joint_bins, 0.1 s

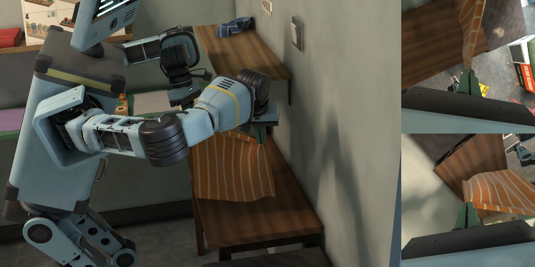R joints 129 54 -97 96 -72 76 150, 546 -250 281, 15 32 -93, -95 32 -4, 3. L joints 121 3 -80 106 -92 86 69, 371 -113 286, 16 -25 -96, -59 -80 11, 2. Torso joints 433. Base. Camera 252 -1578 994, 8 89 -45, 99 -13 -8

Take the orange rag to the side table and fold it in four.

127 124 128 119 130 129 130 12 129 121 128 121 127 128 139 0 128 128 128 128
